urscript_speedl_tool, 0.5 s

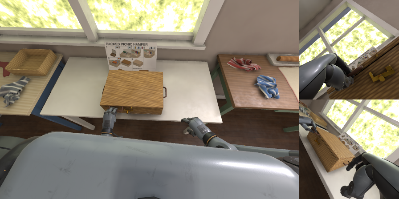R 210 628 154, -14 94 31, -40 -34 85, 29, tips 17 15 123, 26 77 125, 6 44 75, -13 40 66. L -234 708 280, 4 54 84, -2 84 -54, 0, tips 17 -41 123, 24 -52 124, 6 -47 123, -14 -43 56. Base. Head 6 63. Camera 1600, 0 89 45, 100 0 0

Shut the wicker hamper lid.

speedl(in_tool([0.000, 0.000, 0.000, 0.00, 0.00, 0.00]), a=5) # right
rq_move(178) # right
set_thumb([0.000, 0.000, 0.000]) # right
set_index([0.000, 0.000, 0.000]) # right
set_middle([0.000, 0.000, 0.000]) # right
set_ring([0.000, 0.000, 0.000]) # right
speedl(in_tool([0.001, 0.008, 0.005, 0.00, 0.00, 0.00]), a=5) # left
rq_move(255) # left
set_thumb([0.000, -0.005, -0.004]) # left
set_index([0.000, 0.000, 0.000]) # left
set_middle([0.000, 0.000, 0.000]) # left
set_ring([0.000, 0.000, 0.000]) # left
set_base([0.000, 0.000, 0.000])
set_head([0.00, 0.00])
